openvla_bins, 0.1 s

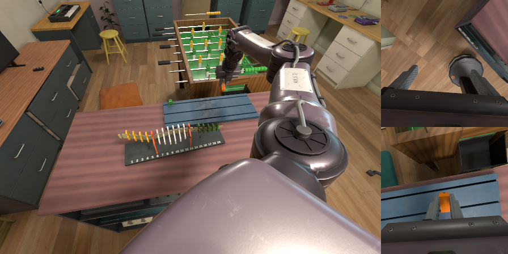R 180 -236 876, -3 39 92, 100 -6 5, 19. L -555 304 281, 0 62 78, 68 -58 46, 110. Base. Head -47 51. Camera 676, 0 -62 -78

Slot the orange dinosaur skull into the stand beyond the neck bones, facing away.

117 127 113 128 133 134 0 128 128 128 128 128 128 255 128 128 128 128 128
